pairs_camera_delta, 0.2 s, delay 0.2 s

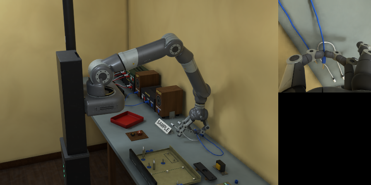R 348 250 2185, -6 93 36, -100 -5 -5, 0, tips 0 -13 157, 30 106 170, 0 9 159, -30 105 171. Base. Camera 1860, 0 -93 -36

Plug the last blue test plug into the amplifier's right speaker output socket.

position x=+0 y=-5 z=-2 thumb thumb_x=+0 thumb_y=+4 thumb_z=-2 index index_x=+0 index_y=-9 index_z=+5 middle middle_x=+0 middle_y=-7 middle_z=-3 ring ring_x=+0 ring_y=-7 ring_z=+4 | base forward=+0 left=+0 turn_left=+0.0
